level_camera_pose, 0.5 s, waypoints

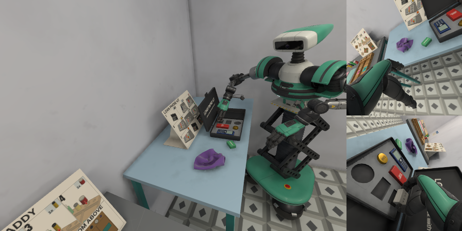R 288 605 1095, -30 94 16, -46 0 -89, 40, tips 14 19 124, 23 74 125, 6 75 125, -10 43 56, -22 42 51. L 454 535 629, 0 100 -1, 99 0 -12, 96, tips 15 12 123, 21 -106 124, 4 -106 125, -13 -107 122, -28 -104 102. Base. Camera 669, -6 44 90, 99 15 0
R572651524470594516454500411040t500500500i500500500m500500500r500500500l500500500 L613634407500600499599500488096t500500500i500500500m500500500r500500500l500500500 B500500500

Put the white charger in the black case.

R573654524471594515454500411025t502527493i499486497m500486496
